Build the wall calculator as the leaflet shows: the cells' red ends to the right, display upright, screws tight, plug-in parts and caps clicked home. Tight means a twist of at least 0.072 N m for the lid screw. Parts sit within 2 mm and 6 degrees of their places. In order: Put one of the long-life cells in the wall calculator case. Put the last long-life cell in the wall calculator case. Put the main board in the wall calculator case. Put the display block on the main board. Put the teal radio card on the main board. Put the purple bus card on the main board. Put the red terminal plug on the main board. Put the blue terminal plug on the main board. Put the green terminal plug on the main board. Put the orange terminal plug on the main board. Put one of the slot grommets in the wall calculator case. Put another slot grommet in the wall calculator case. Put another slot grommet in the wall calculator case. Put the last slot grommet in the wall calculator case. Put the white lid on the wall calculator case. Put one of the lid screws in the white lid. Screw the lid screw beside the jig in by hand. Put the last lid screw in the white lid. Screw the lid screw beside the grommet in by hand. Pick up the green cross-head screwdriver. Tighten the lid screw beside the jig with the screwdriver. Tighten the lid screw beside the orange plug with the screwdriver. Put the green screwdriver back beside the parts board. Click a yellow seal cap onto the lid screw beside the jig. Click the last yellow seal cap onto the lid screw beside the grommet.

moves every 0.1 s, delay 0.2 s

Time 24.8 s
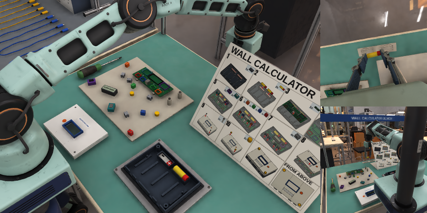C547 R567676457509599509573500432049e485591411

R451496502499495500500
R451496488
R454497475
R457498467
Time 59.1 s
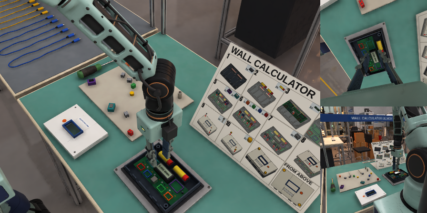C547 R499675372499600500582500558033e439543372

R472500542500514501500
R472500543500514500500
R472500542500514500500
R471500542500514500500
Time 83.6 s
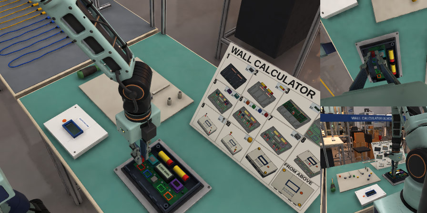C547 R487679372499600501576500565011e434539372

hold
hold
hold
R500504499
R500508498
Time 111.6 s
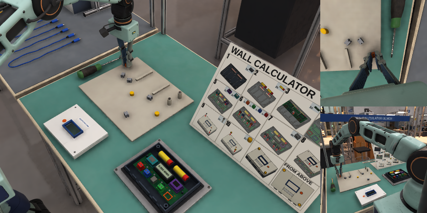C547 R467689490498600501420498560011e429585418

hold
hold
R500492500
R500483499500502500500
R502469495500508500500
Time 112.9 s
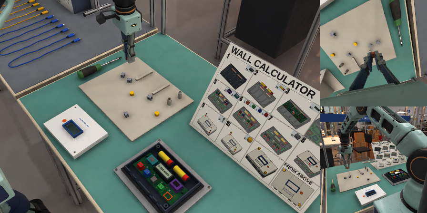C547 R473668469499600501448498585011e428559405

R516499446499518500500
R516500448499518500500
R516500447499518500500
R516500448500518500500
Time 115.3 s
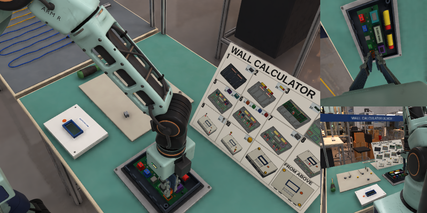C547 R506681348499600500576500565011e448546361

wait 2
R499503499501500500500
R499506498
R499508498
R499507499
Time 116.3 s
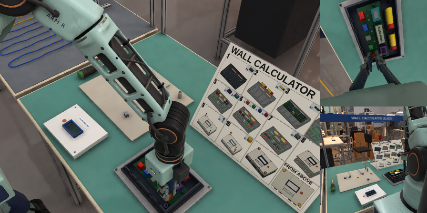C547 R506684348500600501576500565011e449548360

hold
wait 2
R500500500e500500503
R500498500e499499503
R500497500500500500500e498499502
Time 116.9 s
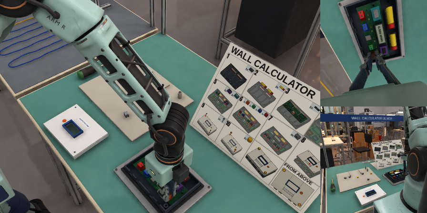C547 R506685347500600501576499565011e450548360

hold
hold
hold
hold
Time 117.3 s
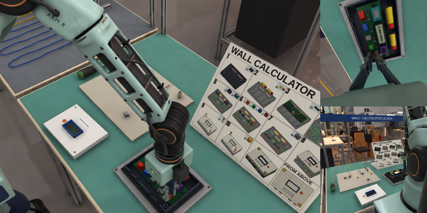C547 R506684347500600501576500565011e449548361

R500503500
R500506500
R500505500
hold
R500502500
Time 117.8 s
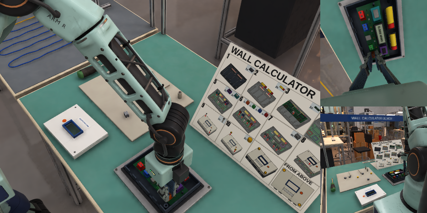C547 R506685347500600501576499565011e450549360

R500501500500500500514
R500500500500500500506
hold
hold
R500499500
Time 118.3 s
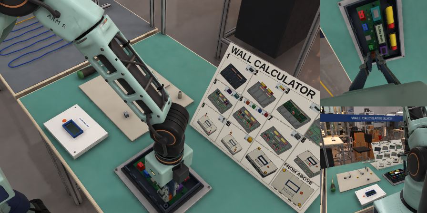C547 R506685347500600501576499565017e450548360

R500492500
R499484502500500500507
R494477513500501500500
R489475525500503500500
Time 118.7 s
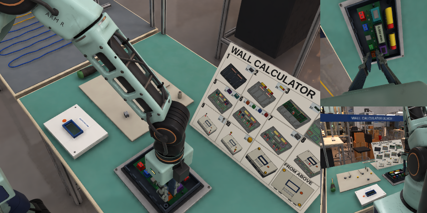C547 R506683347500600501576499565017e449548360

R484482537500504500500
R480492545500504501500
R479498548500504501500
R479500548500505501500
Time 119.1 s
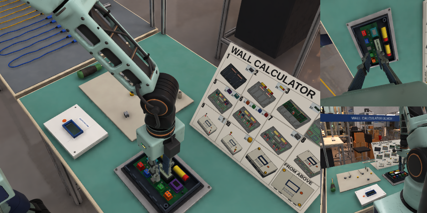C547 R500674360500600501579499562024e440541365

R478500548500505500500
R478500550500504500500
R478500549500504501500
R478500549500505501500
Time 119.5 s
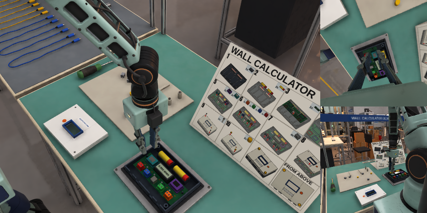C547 R491674381500600500583500556024e432539375

R479500548500505500500
R479500548501504500500
R479501548501504500500
R479502547500504500500
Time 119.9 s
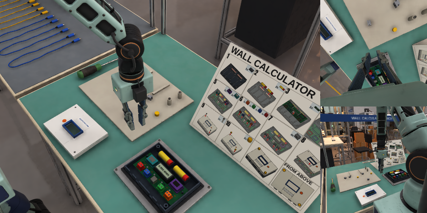C547 R481674402500600500587500550024e424539385

R481505541500503501500
R485507532501503501500
R492509518
R497510507
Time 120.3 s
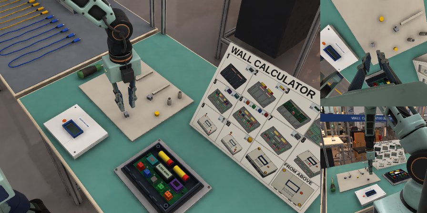C547 R472675421499600499589501545024e417542394

R500507502
R501502500500500500500
hold
hold
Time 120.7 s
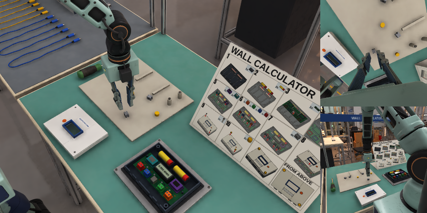C547 R471678424499600500590501544024e417545397

hold
R500507499
R500515499
R501521499
R500523500
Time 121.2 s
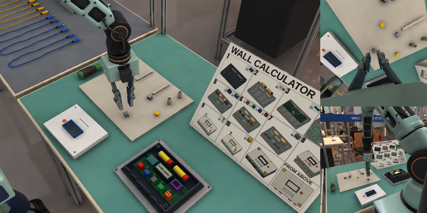C547 R471679424499600500590501544024e418545397

R500519500
R500512500
hold
R500501500
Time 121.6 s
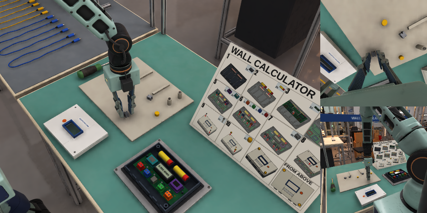C547 R471689424499600500590501544024e422550400

R500500500500500499476
hold
R500500500500500500500
hold
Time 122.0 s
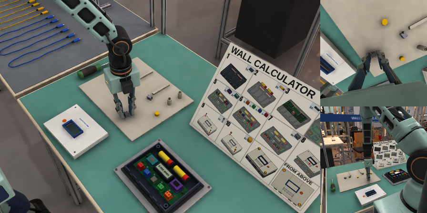C547 R471690424499600500590501544023e422551401

R500500500
hold
hold
hold
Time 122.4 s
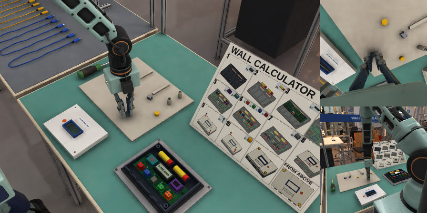C547 R471690424499600500590501544011e422551401

R500493500
R500484498
R501473490500498500500
R503467480500495500500
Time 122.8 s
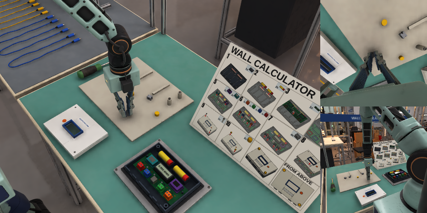C547 R471688424499600500590500544011e421550400

R506471466500494500500
R508481454500494501500
R509492448500494501500
R510498446499494500500
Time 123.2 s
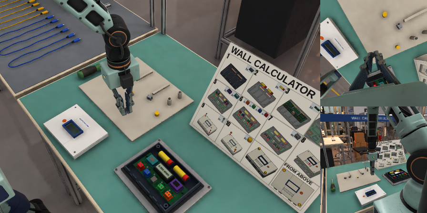C547 R473675413500600501586500550011e418541392

R509500447499494500500
R509500448499494500500
R509502447499494500500
R508505448499494500500
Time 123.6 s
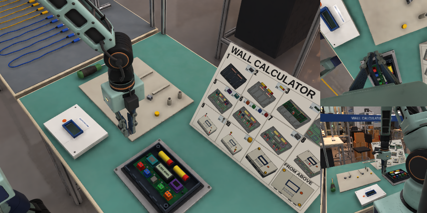C547 R477674390500600501581500558011e422536380

R506509456499496500500
R502513466499497500500
R500514479
R499512490
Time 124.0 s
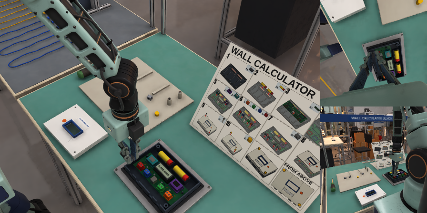C547 R480677369499600501577500564011e428535370

R499506497500500500500
hold
hold
hold
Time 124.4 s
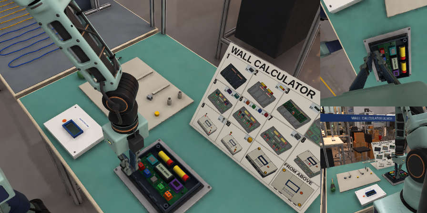C547 R480681365499600500576500565011e433537368

hold
R500504500
R500507499
R500507499499500500500
R500505499
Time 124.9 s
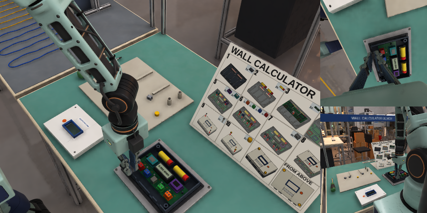C547 R480682365499600500576500565011e433537368

hold
hold
hold
R499503501
R499502501
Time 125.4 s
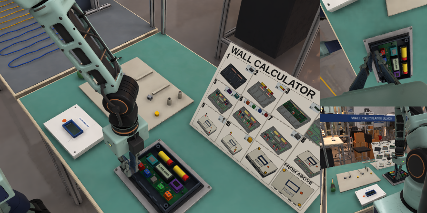C547 R480683365499600500576501565011e434538369

hold
hold
R500502501
R501502501
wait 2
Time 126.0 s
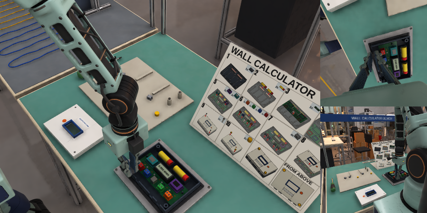C547 R480683365499600499576501565011e434538369

R501502500
R501502499
hold
hold
R500501500
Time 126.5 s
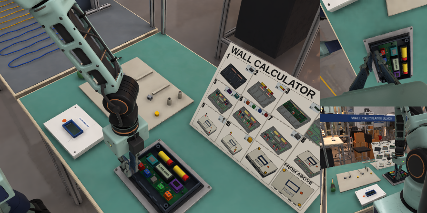C547 R480683365499600500576501565011e434538369

R499500500
hold
hold
hold
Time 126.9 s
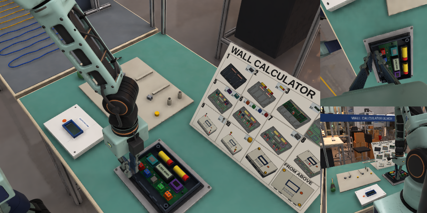C547 R480683364499600499576501565011e434538369

R500500501
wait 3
R500504500
R500507500
R500508500
R500506500
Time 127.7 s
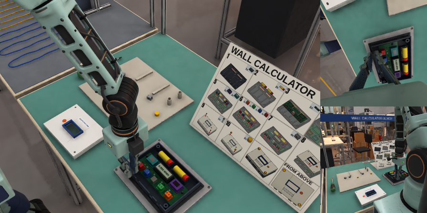C547 R480684365499600499576501565011e435539369

hold
hold
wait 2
R501500500500500500515
R501499500500500500506
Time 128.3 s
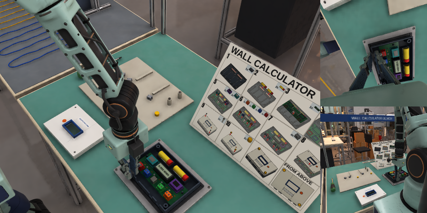C547 R480686365499600499576501565011e436540369

hold
hold
hold
R500494500
R499487501500500500506
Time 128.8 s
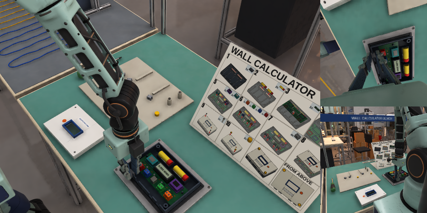C547 R480686365499600499576501565017e436540369

R499476508500497500500
R498469518500494500500
R498474533500492500500
R496485546500491501500
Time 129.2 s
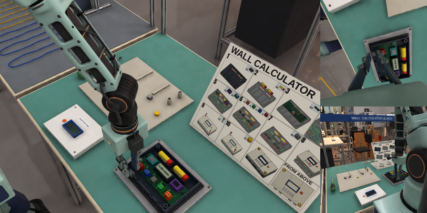C547 R479680366499600500575501566023e432537369

R496495553500490501500
R496499554500489500500
R495500553500490500500
R495500554501490500500
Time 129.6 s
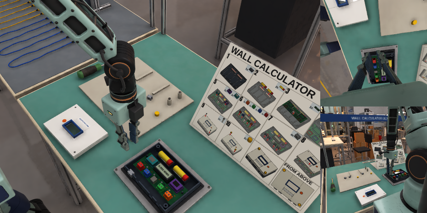C547 R478672384499600499565501576023e424534374

R495501553501490500500
R496501552501490500500
R496500553501489500500
R496500554501489500500
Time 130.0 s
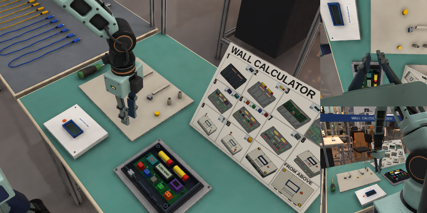C547 R476673407499600499553501585023e422538383

R495500553501490500500
R495500553501490500500
R496500552501490500500
R496501552501490500500
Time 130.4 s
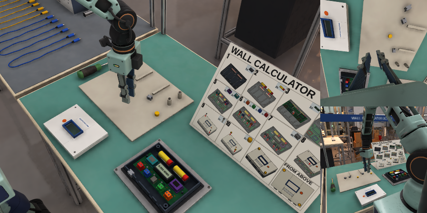C547 R474673430499600500539501592023e421543393

R495502553501490500500
R496503550500490499500
R496506543501491499500
R497510533501494500500
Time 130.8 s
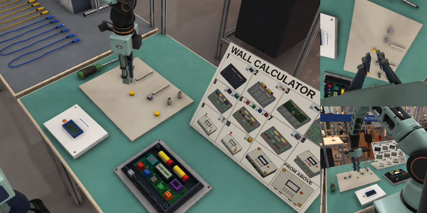C547 R472673453498600500525501597023e422552403

R499512518501497500500
R500512507
hold
hold
